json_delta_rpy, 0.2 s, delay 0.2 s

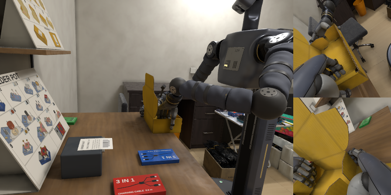R 463 -129 817, -5 96 -26, 100 7 4, 96, tips 16 -30 111, 23 123 112, 4 123 114, -12 120 113, -27 118 91. L 450 61 815, 0 6 -100, -2 100 6, 35, tips 15 -23 125, 21 -73 125, 4 -73 126, -13 -71 122, -28 -72 109. Base. Camera 758 859 1133, -23 -95 -22, -97 22 5

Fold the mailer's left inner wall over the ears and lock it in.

{"left": {"position": {"x": -0.5, "y": 2.2, "z": 0.0}, "rotation": {"roll": -0.2, "pitch": 0.1, "yaw": 0.0}, "grip": 0.27, "thumb": {"thumb_x": 0.1, "thumb_y": -2.2, "thumb_z": 0.0}, "ring": {"ring_x": -0.1, "ring_y": -1.8, "ring_z": -0.3}, "little": {"little_x": 0.4, "little_y": 3.1, "little_z": 0.0}}}
